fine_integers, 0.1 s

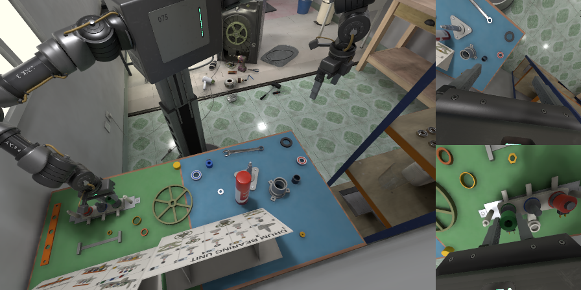R 263 -549 86, 0 0 -100, -39 -92 0, 33. L 564 288 384, 0 0 -100, 0 100 0, 110. Base. Camera 803 -338 852, -49 32 -81, 61 79 -6
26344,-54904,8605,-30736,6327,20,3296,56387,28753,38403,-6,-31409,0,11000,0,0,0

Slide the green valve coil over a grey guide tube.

26299,-54909,8095,-30737,6341,13,0,56398,28776,38391,-5,-31418,2,11000,-1,0,-1
